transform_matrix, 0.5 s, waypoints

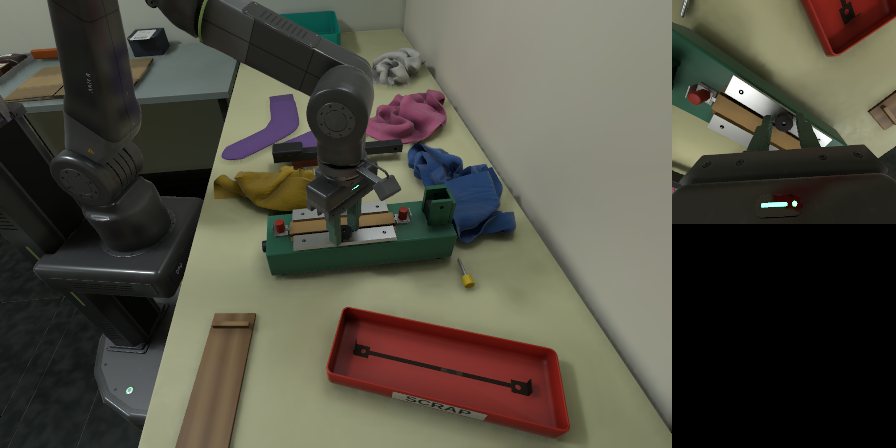R 552 -109 92, 0 0 -100, -62 -79 0, 34. Base. Camera 597 -527 529, -10 70 -71, 99 10 -4
matrix: 0.788 -0.616 -0.005 0.552 -0.616 -0.788 0.003 -0.109 -0.005 0.001 -1.000 0.092; gripper: 0.034
base: 0.000 0.000 0.000

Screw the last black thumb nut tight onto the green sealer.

matrix: 0.753 -0.658 -0.005 0.552 -0.658 -0.753 0.003 -0.109 -0.006 0.001 -1.000 0.091; gripper: 0.000
